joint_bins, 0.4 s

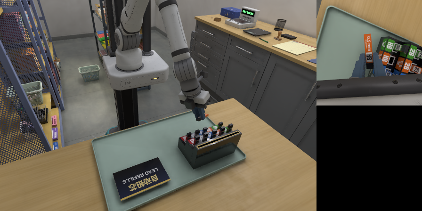R joints -9 33 112 40 30 35, 576 159 952, 13 35 -93, 85 45 29, 15. Torso joints 552. Base. Camera 1066 -228 1460, -73 30 -61, 36 93 2

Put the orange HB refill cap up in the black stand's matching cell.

118 108 141 118 88 68 27 128 128 128 128
